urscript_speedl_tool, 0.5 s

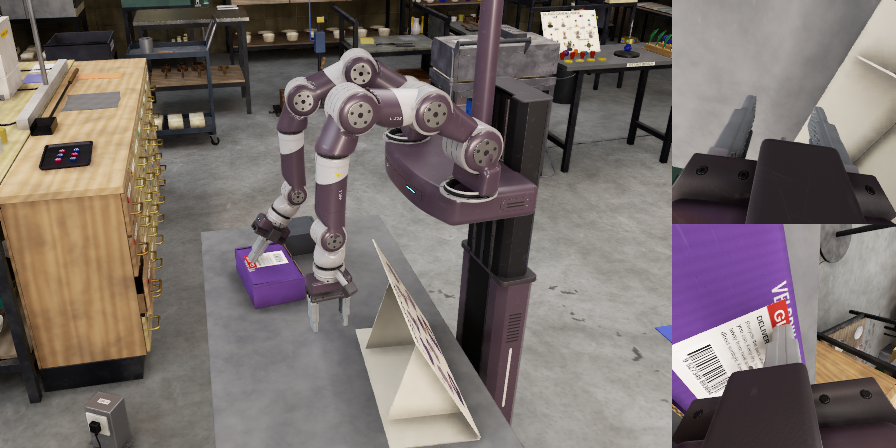R -244 938 1662, -55 81 -20, -77 -58 -27, 0. L -22 877 1253, -1 100 0, 94 1 34, 60. Base. Camera 1026, 0 45 89, 100 1 0

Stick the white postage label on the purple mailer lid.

speedl(in_tool([0.000, -0.054, -0.043, 0.00, 0.00, 0.00]), a=5) # right
rq_move(254) # right
speedl(in_tool([0.000, 0.000, 0.000, 0.00, 0.00, 0.00]), a=5) # left
rq_move(92) # left
set_base([0.000, 0.000, 0.000])
